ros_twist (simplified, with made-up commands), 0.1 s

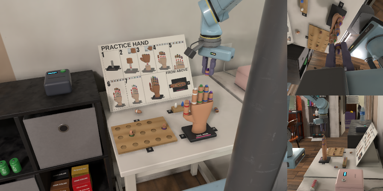R 426 -39 266, 0 0 -100, -81 -58 0, 13. Base. Camera -216 359 608, 83 -23 -51, -28 -96 -3

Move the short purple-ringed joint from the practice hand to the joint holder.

twist: {linear: {x: -0.007, y: 0.106, z: 0.000}, angular: {x: 0.00, y: 0.00, z: 1.49}}
gripper: {position: 0.004}
cmd_vel: {linear: {x: 0.000, y: 0.000}, angular: {z: 0.00}}
